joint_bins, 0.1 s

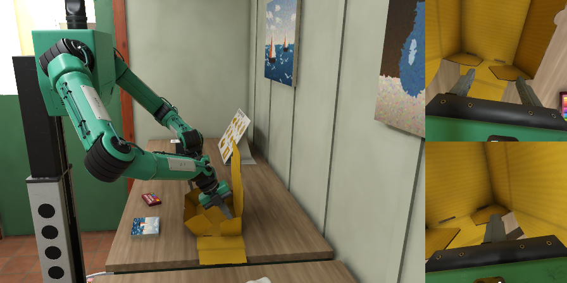R joints 36 47 -73 95 22 -53 -25, 587 -279 86, 51 -1 -86, 86 -2 51, 0. L joints 43 12 -81 88 33 -84 -16, 504 -41 106, 21 0 -98, -98 2 -21, 80. Torso joints 870. Base. Camera 434 -1350 668, 9 96 -27, 100 -9 -1

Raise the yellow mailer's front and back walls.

128 128 128 128 128 128 128 0 131 123 132 113 141 128 116 186 128 128 128 128
